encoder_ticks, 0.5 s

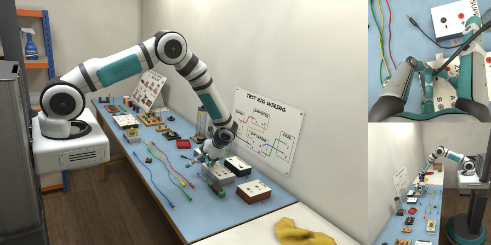R joints 9 57 88 47 49 21, 647 50 69, 5 55 -83, 40 -77 -49, 4, tips 0 -1 131, 100 -33 140, 16 12 130, -6 6 131, -100 -33 140. Torso joints 784. Base. Camera 1 -814 665, 47 80 -36, 87 -48 7
2149,2700,3048,2588,2601,2293,4,0,-1,131,100,-33,140,16,12,130,-6,6,131,-100,-33,140,784,0,0,2048

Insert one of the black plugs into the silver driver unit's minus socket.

2147,2709,3043,2587,2594,2292,6,0,19,108,100,-33,140,0,-1,115,8,-12,111,-100,-33,140,784,0,0,2048
